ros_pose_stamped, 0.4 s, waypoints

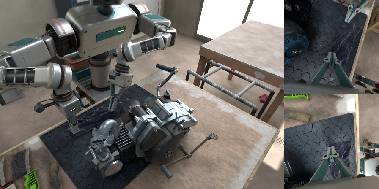R 551 -466 43, 1 0 -100, -100 -3 -1, 0. L 554 -275 46, 10 -45 -89, -98 -22 0, 1. Camera 1092 -624 654, -54 55 -64, 69 72 3
right_pose: {position: {x: 0.5514, y: -0.4658, z: 0.0428}, orientation: {x: -0.718, y: 0.696, z: -0.001, w: 0.003}}
right_gripper: {position: 0.0000}
left_pose: {position: {x: 0.5538, y: -0.2750, z: 0.0458}, orientation: {x: 0.758, y: -0.607, z: 0.187, w: 0.148}}
left_gripper: {position: 0.0012}

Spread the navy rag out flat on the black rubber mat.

right_pose: {position: {x: 0.5515, y: -0.4658, z: 0.0425}, orientation: {x: -0.718, y: 0.696, z: -0.002, w: 0.004}}
right_gripper: {position: 0.0036}
left_pose: {position: {x: 0.5538, y: -0.2749, z: 0.0457}, orientation: {x: 0.758, y: -0.607, z: 0.186, w: 0.148}}
left_gripper: {position: 0.0000}
